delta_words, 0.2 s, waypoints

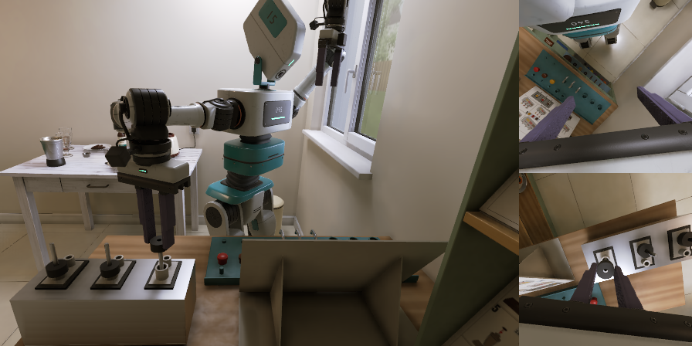R -187 311 463, 0 100 0, -94 0 35, 35. L 246 -7 1023, 0 100 0, 59 0 81, 128. Base. Camera 539, 2 33 94, 100 -5 0

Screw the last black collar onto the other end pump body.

R down 12 tipaway 0 close 35 B500500500
